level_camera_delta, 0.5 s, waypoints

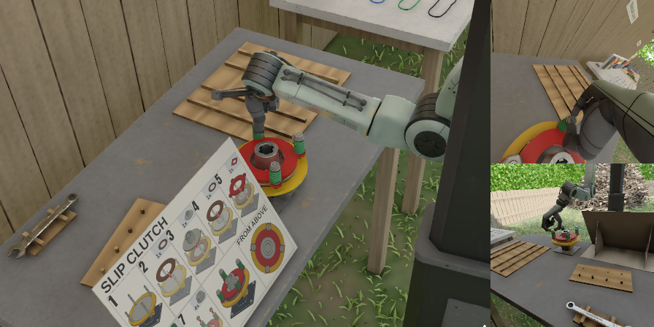R -32 1005 1185, -1 100 0, 2 0 100, 7, tips 21 37 129, 24 72 131, 8 54 76, -13 51 67. Base. Camera 1149, -4 69 72, 100 6 0

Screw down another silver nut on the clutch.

R500501497500581499493t501502499i501497499m500500501r500500500 B500500500
